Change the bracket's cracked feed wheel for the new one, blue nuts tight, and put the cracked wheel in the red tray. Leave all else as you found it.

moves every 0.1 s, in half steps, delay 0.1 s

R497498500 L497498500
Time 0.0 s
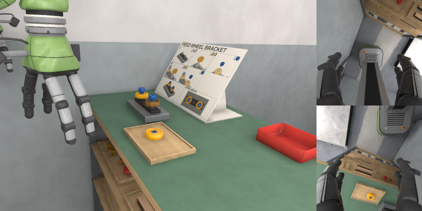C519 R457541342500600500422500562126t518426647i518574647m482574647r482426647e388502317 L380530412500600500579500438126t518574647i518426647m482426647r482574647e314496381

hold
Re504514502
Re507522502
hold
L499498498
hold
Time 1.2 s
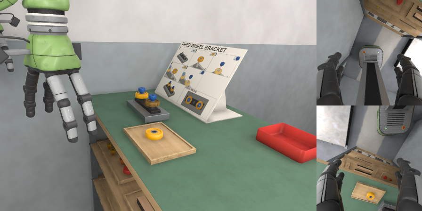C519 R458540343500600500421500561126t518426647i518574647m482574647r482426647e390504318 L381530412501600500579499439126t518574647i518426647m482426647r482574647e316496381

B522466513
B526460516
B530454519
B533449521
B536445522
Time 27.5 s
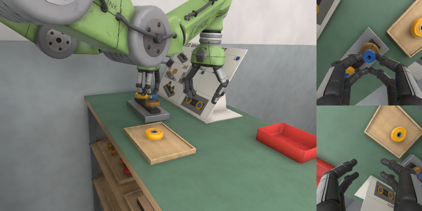C519 R537545406500600500410500544055t518464647i518535647m482535647r482465647e491503347 L494557446500600500464500407023t518519647i518480647m482494642r482507642e432509401

L502498506500558500500t500501500i500499500m500498500r500502500
L506498511500588500500t500502500i500498500m500498500r500502500
L510498512500610500500t500502499i500498499m500497500r500503500
L512498508500618500500t500505499i500495499m500489502r500511502
L514498504500620500500t500505500i500497500m500487504r500513504
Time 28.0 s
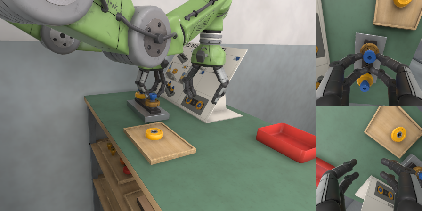C519 R537545406500600500410500544055t518464647i518535647m482535647r482465647e491503347 L497557448500600500411500454030t518523646i518477647m482490642r482510642e434506403

L516498500500620500500t500502500m500488503r500512503
L517498496500622500500m500492502r500508502
L514498492500622500500t500499500m500495501r500505501
L511498488499620498500m500497501r500503501
L509498485499620498500
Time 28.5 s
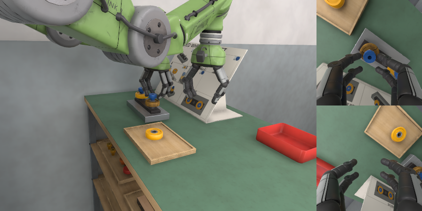C519 R537545406500600500410500544055t518464647i518535647m482535647r482465647e491503347 L501557447500600500420500560035t518525646i518474647m482476646r482524646e437502404

L506498482502620499500
L502498480502620499500
L499498480500620500500
L495500481500622500500
L492498481500622500500
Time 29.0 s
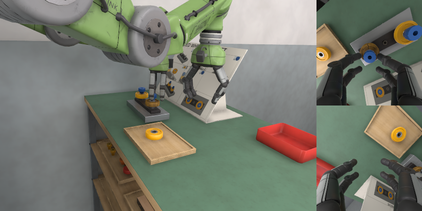C519 R537545406500600500410500544055t518464647i518535647m482535647r482465647e491503347 L503557443500600500518500598035t518525646i518474647m482475646r482525646e438501402

L486500483500620500500
L483498485500620500500
L481498489500620500500
L479498493500620500500
L478500498500620500500
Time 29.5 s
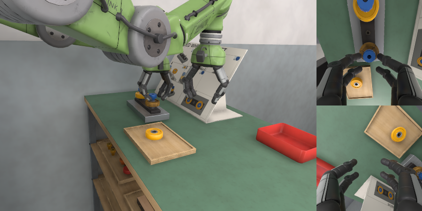C519 R537545406500600500410500544055t518464647i518535647m482535647r482465647e491503347 L500557439500600500596500527035t518525646i518474647m482475646r482525646e434502399

L478500502500622500500
L479498506500622500500
L481498508500622500500
L484498513500620500500
L487500513500612500500
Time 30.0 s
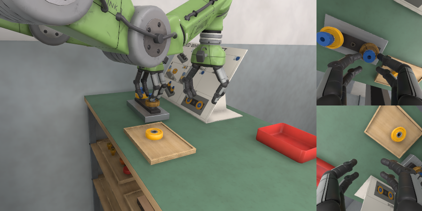C519 R537545406500600500410500544055t518464647i518535647m482535647r482465647e491503347 L495557441500600500566500425035t518525646i518474647m482475646r482525646e431500398

L492498509500572500500
hold
hold
hold
Lt500495500i500505500m500504500r500496500
L499498498500498500500
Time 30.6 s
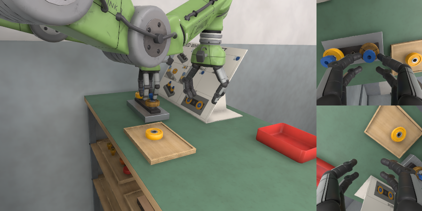C519 R537545406500600500410500544055t518464647i518535647m482535647r482465647e491503347 L494557442500600500529500404035t518525646i518474647m482475646r482525646e430498399

L499498498500494500500t500495500i500505500m500504500r500496500
L497498497500488500500t500495500i500505500m500504500r500496500
L501498494502468499500t500501500i500501500m500504500r500496500
L501498492502442499500t500493497i500512496m500510497r500490497
L506498488500412500500t500478490i500533484m500529486r500471486
